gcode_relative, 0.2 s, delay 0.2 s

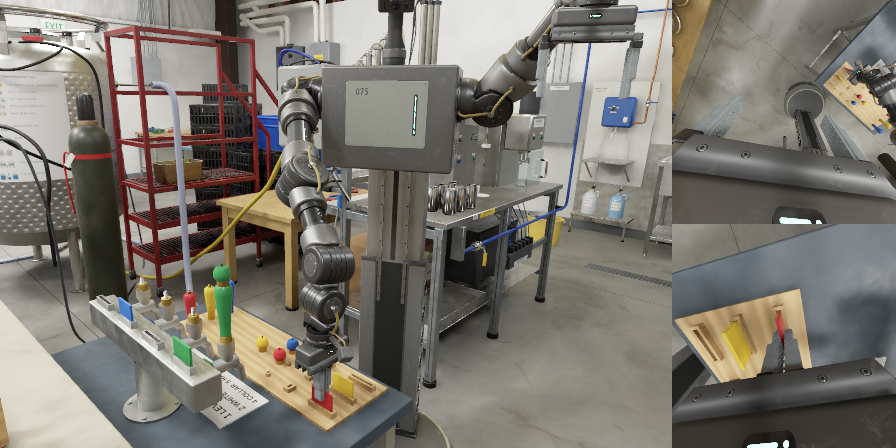R 543 -22 53, 0 0 -100, 90 -43 0, 4. L 493 397 671, 0 0 -100, 0 -100 0, 110. Base. Camera 1350 267 655, -92 -30 -26, -31 95 1

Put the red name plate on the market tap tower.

T1 G91 G1 X-5.0 Y-15.2 Z38.2 A0.0 B0.4 C0.0 S0.0
